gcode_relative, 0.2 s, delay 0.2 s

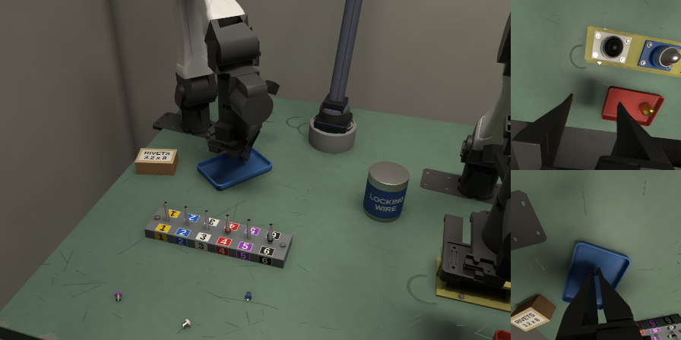R 157 -138 27, 0 -1 -100, 3 100 -1, 9. L 397 295 120, -4 -1 -100, -5 100 -1, 75. Camera 899 188 577, -75 -31 -59, -38 92 0

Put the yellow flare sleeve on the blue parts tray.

T1 G91 G1 X0.0 Y0.3 Z-1.1 A0.0 B0.0 C0.0 S5.6
